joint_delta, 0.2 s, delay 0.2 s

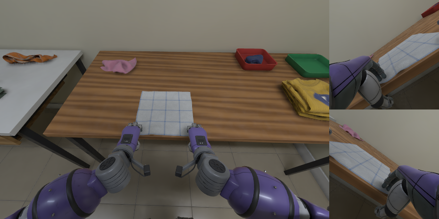R joints 35 42 -60 129 -30 -74 76, 407 -109 3, 37 -1 -93, 93 -2 37, 50, tips 15 14 124, 21 80 126, 4 80 125, -12 80 122. L joints 29 41 -52 129 -28 -67 69, 413 111 2, 38 -1 -93, -93 2 -38, 51, tips 15 -14 124, 21 -79 125, 4 -80 125, -13 -80 121. Torso joints 413. Base. Head 0 52. Camera 168 0 507, 62 0 -78, 0 -100 0

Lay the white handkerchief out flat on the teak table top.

R417486469413187567667499t500501500m500499499r500500500 L399481495417161606697499t500500500i500500501m500501500r500500500 E500500
